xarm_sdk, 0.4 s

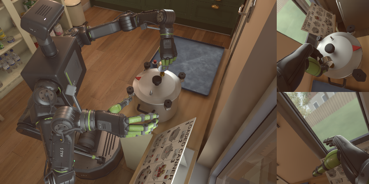R 477 -342 412, 69 68 -25, 72 -66 20, 96, tips 15 -12 123, 21 106 124, 4 106 125, -13 107 122, -28 104 102. L 544 36 239, 0 1 -100, -14 99 1, 9, tips 18 -28 124, 16 -60 125, 6 -45 63, -10 -43 56, -22 -42 51. Base. Camera 525 -684 898, -10 64 -77, 99 10 -4
right.set_servo_cartesian([476.6, -341.6, 411.7, 140.8, -71.5, 85.2])
right.set_gripper_position(850)
right.move_thumb(15.0, -12.1, 123.1)
right.move_index(21.1, 105.7, 124.2)
right.move_middle(4.0, 106.4, 125.3)
right.move_ring(-12.5, 106.7, 121.6)
right.move_little(-28.2, 104.4, 102.2)
left.set_servo_cartesian([544.5, 36.4, 238.7, 179.5, 0.1, -171.9])
left.set_gripper_position(80)
left.move_thumb(17.7, -28.4, 123.8)
left.move_index(15.5, -59.6, 125.5)
left.move_middle(6.5, -45.1, 62.9)
left.move_ring(-10.1, -43.4, 55.6)
left.move_little(-22.1, -41.9, 50.5)
base.move(0.0, 0.0, 0.0)

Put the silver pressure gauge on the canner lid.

right.set_servo_cartesian([476.6, -341.7, 411.6, 140.8, -71.5, 85.2])
right.move_index(21.1, 105.6, 124.3)
right.move_middle(3.9, 106.3, 125.3)
right.move_ring(-12.6, 106.7, 121.6)
left.set_servo_cartesian([543.8, 35.8, 237.5, 179.9, 0.3, -192.1])
left.set_gripper_position(0)
left.move_thumb(16.7, -45.5, 118.8)
left.move_index(18.4, -43.1, 118.7)
left.move_middle(6.4, -45.2, 62.9)
left.move_ring(-10.3, -43.7, 55.5)
left.move_little(-21.3, -41.0, 51.0)
